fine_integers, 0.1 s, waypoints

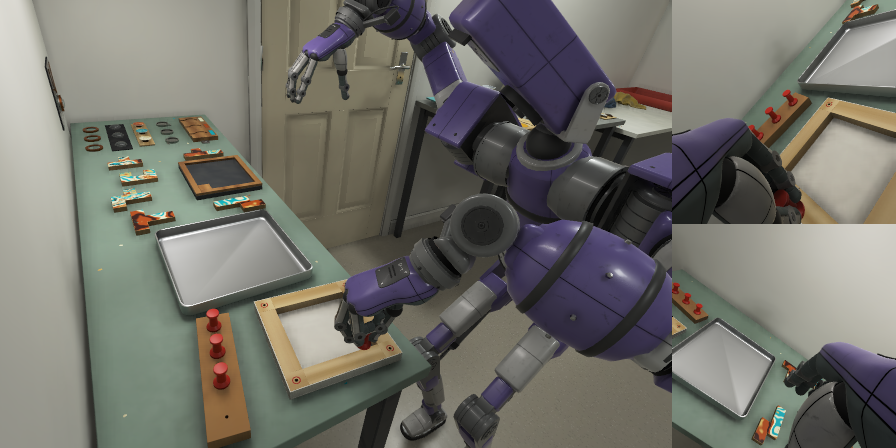R 372 -361 277, 0 0 -100, 100 0 0, 96, tips 15 -12 123, 21 106 124, 4 106 125, -13 107 122. L 534 75 77, 1 0 -100, -88 47 -1, 3, tips 15 -36 124, 24 -53 125, 7 -56 125, -10 -42 57. Base. Camera 794 345 481, -49 -69 -53, -85 52 10
37232,-36138,27740,-22211,-22217,-29,9600,1492,-1206,12305,2112,10567,12423,394,10634,12532,-1255,10670,12162,53424,7475,7669,-16094,26897,-110,328,1539,-3627,12379,2376,-5335,12533,664,-5575,12467,-1004,-4161,5678,0,0,0

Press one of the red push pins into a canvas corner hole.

37228,-36157,27745,-22220,-22219,-21,9600,1492,-1200,12307,2112,10562,12425,393,10631,12533,-1256,10665,12164,50575,7509,7590,-16246,26887,-41,0,1544,-4628,12077,2265,-4924,12393,616,-5013,12196,-1000,-4145,5680,-13,4,-2
